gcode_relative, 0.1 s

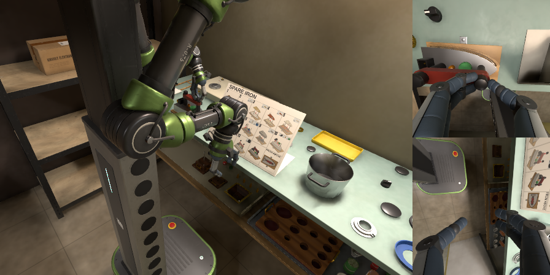R 161 -217 164, 31 1 -95, 95 4 31, 49, tips 0 -34 146, 12 32 147, -12 32 147. L 470 279 146, 0 0 -100, -3 -100 0, 17, tips 0 19 145, 12 -15 146, -12 -15 146. Base. Camera -364 -641 775, 57 58 -59, 73 -68 4

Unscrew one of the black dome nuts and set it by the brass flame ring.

T1 G91 G1 X0.0 Y0.0 Z0.0 A0.0 B0.0 C0.0 S49.5
T2 G91 G1 X0.4 Y0.0 Z0.2 A0.0 B0.1 C11.8 S1.0
T2 M100 (index) 0.0 1.0 -0.7
T2 M100 (middle) 0.0 1.2 -0.7
